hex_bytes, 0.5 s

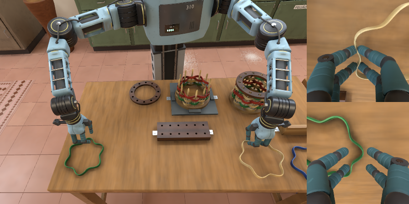R -337 692 402, 0 100 0, 1 0 100, 32, tips 19 -24 131, 19 24 131, -19 24 131, -19 -24 131. L 383 696 363, 0 100 -1, 6 0 -100, 0, tips 19 6 130, 19 -8 130, -19 -7 131, -19 7 131. Base. Camera 742, -4 76 65, 100 5 0

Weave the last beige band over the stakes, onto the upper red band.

800800800800800800B668008008008008008008008008008008008005543B95317F78056A2FFF800800800800800800800800800800800800800800800
